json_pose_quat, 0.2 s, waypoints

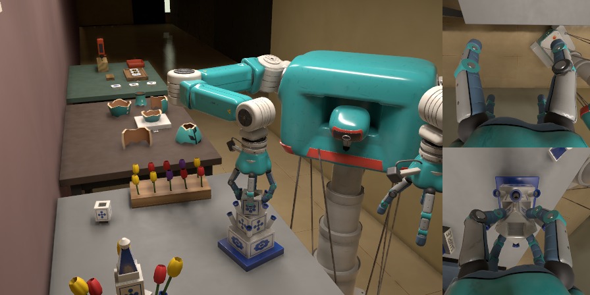R 453 -154 163, 1 0 -100, -30 95 -1, 48, tips 0 -31 123, 30 0 123, 0 30 124, -31 0 123. L 521 218 249, 0 0 -100, 0 -100 0, 126, tips 0 73 123, 73 0 123, 0 -73 123, -73 0 123. Base. Camera 1273 175 679, -82 -41 -40, -45 89 0
{"right": {"position": [0.453, -0.154, 0.163], "rotation": [0.006, -0.150, 0.989, -0.003], "gripper": 0.048, "thumb": [0.000, -0.031, 0.123], "index": [0.030, 0.000, 0.123], "middle": [0.000, 0.030, 0.124], "ring": [-0.031, 0.000, 0.123]}, "left": {"position": [0.521, 0.218, 0.249], "rotation": [0.000, 1.000, 0.001, -0.001], "gripper": 0.126, "thumb": [0.000, 0.073, 0.123], "index": [0.073, 0.000, 0.123], "middle": [0.000, -0.073, 0.123], "ring": [-0.073, 0.000, 0.123]}, "base": [0.000, 0.000, 0.000]}

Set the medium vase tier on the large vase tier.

{"right": {"position": [0.452, -0.155, 0.175], "gripper": 0.060, "thumb": [0.000, -0.038, 0.123], "index": [0.038, 0.000, 0.123], "middle": [0.000, 0.038, 0.124], "ring": [-0.038, 0.000, 0.123]}, "left": {"rotation": [0.000, 1.000, 0.001, 0.000]}}
